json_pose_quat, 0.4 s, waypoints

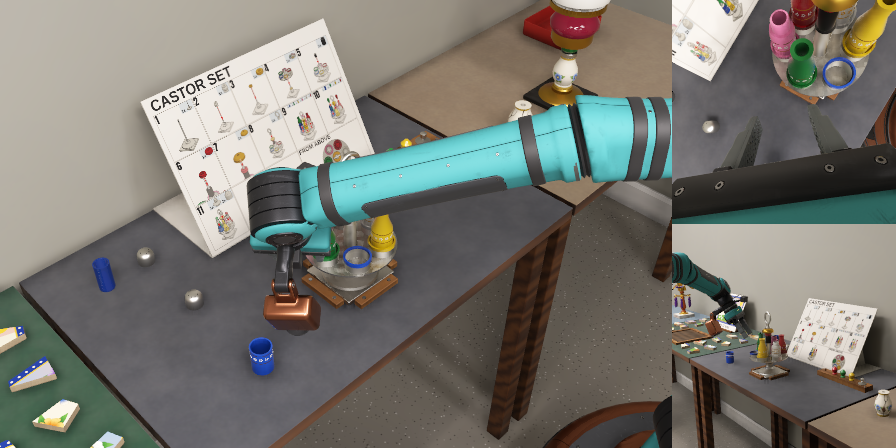R 493 504 153, 45 -25 -86, -50 -87 0, 56. Camera -358 830 1009, 68 -31 -66, -43 -90 -2
{"arm": {"position": [0.493, 0.504, 0.153], "rotation": [0.067, 0.931, -0.249, 0.260], "gripper": 0.056}}

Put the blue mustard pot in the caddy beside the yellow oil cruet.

{"arm": {"position": [0.429, 0.601, 0.082], "rotation": [0.048, 0.948, -0.254, 0.187]}}
